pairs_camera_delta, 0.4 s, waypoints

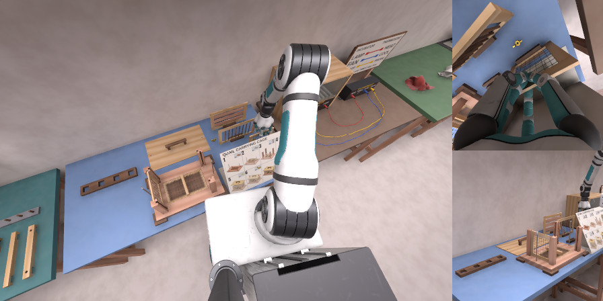R 206 -112 1039, 1 52 85, 40 78 -48, 18, tips 0 -10 148, 8 -2 148, 11 18 147, -10 17 147, -8 -2 150. Base. Camera 1004, 0 -50 -87

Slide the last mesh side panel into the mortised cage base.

position x=+0 y=-3 z=-5 grip=-15 thumb thumb_x=+0 thumb_y=+4 thumb_z=-3 index index_x=-6 index_y=+1 index_z=-4 middle middle_x=-2 middle_y=-5 middle_z=-2 ring ring_x=+1 ring_y=-5 ring_z=-2 little little_x=+8 little_y=+3 little_z=-4 | base forward=+0 left=+0 turn_left=+0.0
